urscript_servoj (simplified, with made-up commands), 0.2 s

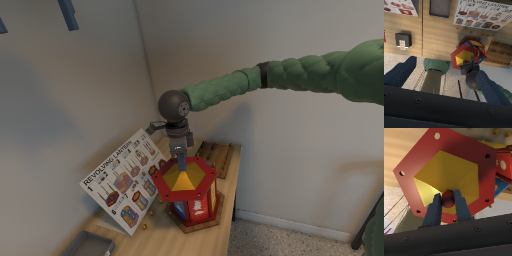R joints 69 58 -76 129 78 -93 44, 592 -230 326, 0 1 -100, 43 -90 -1, 23. L joints 120 20 -94 89 -62 97 -110, 737 -65 747, 0 0 -100, 0 -100 0, 110. Torso joints 871. Base. Camera 350 162 710, 39 -79 -48, -92 -39 -9
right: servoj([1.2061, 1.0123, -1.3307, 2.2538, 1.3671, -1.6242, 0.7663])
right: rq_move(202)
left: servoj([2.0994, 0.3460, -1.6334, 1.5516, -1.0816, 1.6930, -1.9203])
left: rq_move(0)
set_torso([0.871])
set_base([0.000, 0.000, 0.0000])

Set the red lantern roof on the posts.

right: servoj([1.1927, 1.1047, -1.3365, 2.2201, 1.3599, -1.5819, 0.5457])
right: rq_move(226)
left: servoj([2.0986, 0.3470, -1.6339, 1.5521, -1.0822, 1.6927, -1.9210])
set_base([0.000, 0.000, -0.0002])
